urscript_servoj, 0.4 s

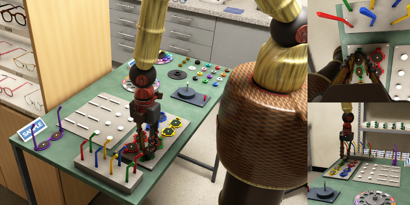R joints -16 43 9 121 14 12 -63, 449 133 43, -8 3 -100, 90 -43 -8, 29. Torso joints 414. Base. Camera 378 920 754, 6 -83 -55, -100 -9 3
servoj([-0.2729, 0.7462, 0.1487, 2.1057, 0.2435, 0.2072, -1.0951])
rq_move(198)
set_torso([0.414])
set_base([0.000, 0.000, 0.0000])

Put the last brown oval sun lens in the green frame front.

servoj([-0.2745, 0.7496, 0.1593, 2.1021, 0.2805, 0.2002, -1.1355])
rq_move(207)
set_base([0.000, 0.000, 0.0003])
